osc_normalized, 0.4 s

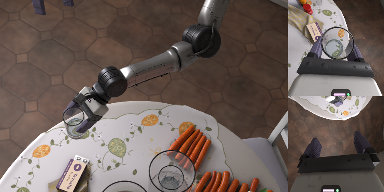R 586 -89 417, 39 35 -85, 92 -17 35, 94. L 758 89 160, 78 -30 -55, -35 -94 1, 66. Camera 1174 611 1344, -44 -28 -85, -56 83 2

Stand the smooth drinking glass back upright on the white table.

[0.000, 0.000, 0.000, 0.000, 0.000, 0.000, -1.00, 0.016, -0.253, -0.354, 0.015, -0.004, -0.083, -0.19]
